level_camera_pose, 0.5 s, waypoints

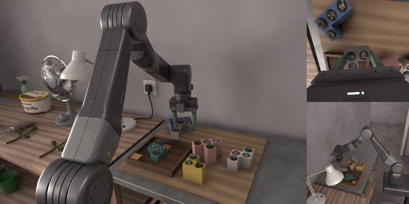R 91 469 924, 1 100 0, 92 -1 -39, 71. Camera 567, -3 36 93, 100 9 0
R523617481501600500592499461071

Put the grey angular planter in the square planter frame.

R494617479500600500585500447060
